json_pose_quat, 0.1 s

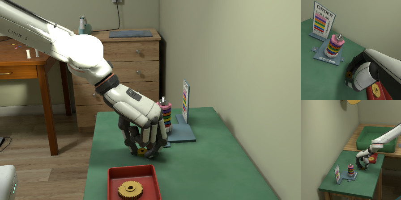R 547 13 21, 0 0 -100, 89 -46 0, 21, tips 21 44 176, 33 87 178, 9 86 178, -14 57 91, -30 56 82. Base. Camera 393 -658 454, 24 89 -39, 97 -26 -1
{"arm": {"position": [0.547, 0.013, 0.021], "rotation": [0.001, -0.853, -0.522, 0.001], "gripper": 0.021, "thumb": [0.021, 0.044, 0.176], "index": [0.033, 0.087, 0.178], "middle": [0.009, 0.086, 0.178], "ring": [-0.014, 0.057, 0.091], "little": [-0.030, 0.056, 0.082]}, "base": [0.000, 0.000, 0.000]}

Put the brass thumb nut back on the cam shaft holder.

{"arm": {"position": [0.547, 0.012, 0.030], "rotation": [0.000, -0.853, -0.522, 0.001], "gripper": 0.005, "thumb": [0.022, 0.056, 0.174], "index": [0.033, 0.082, 0.176], "middle": [0.009, 0.080, 0.176], "ring": [-0.014, 0.057, 0.087], "little": [-0.029, 0.057, 0.078]}}
